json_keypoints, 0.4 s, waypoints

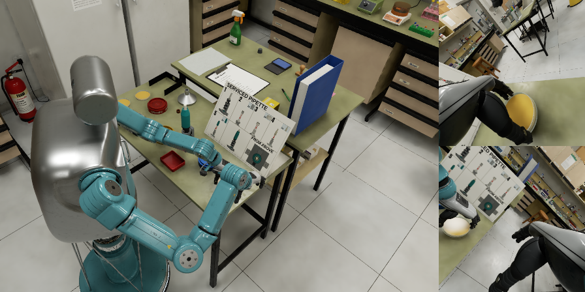R 550 -199 207, 0 0 -100, 92 39 0, 96, tips 15 -12 123, 21 106 124, 4 106 125. L 542 -19 48, 0 0 -100, -95 31 0, 81, tips 15 3 124, 21 -93 125, 4 -93 125. Base. Camera 169 -858 1226, 25 65 -72, 95 -32 4
{"right": {"points": [549.5, -198.7, 326.6, 496.4, -221.3, 206.5, 603.3, -176.1, 206.8], "thumb": [15.0, -12.0, 123.1], "index": [21.2, 105.6, 124.3], "middle": [4.1, 106.3, 125.3]}, "left": {"points": [541.5, -18.7, 168.1, 493.7, -3.2, 47.9, 590.1, -34.7, 48.3], "thumb": [15.4, 3.2, 124.3], "index": [21.3, -93.0, 125.5], "middle": [3.9, -93.5, 125.3]}, "base": [0.0, 0.0, 0.000]}

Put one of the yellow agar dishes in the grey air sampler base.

{"right": {"points": [549.3, -198.2, 326.9, 496.2, -220.9, 206.8, 603.1, -175.7, 207.1]}, "left": {"points": [489.1, 42.7, 279.4, 452.6, 67.2, 159.6, 524.3, 18.2, 159.3], "thumb": [15.5, -11.6, 125.9], "index": [21.1, -83.8, 126.3], "middle": [4.0, -87.3, 125.2]}}
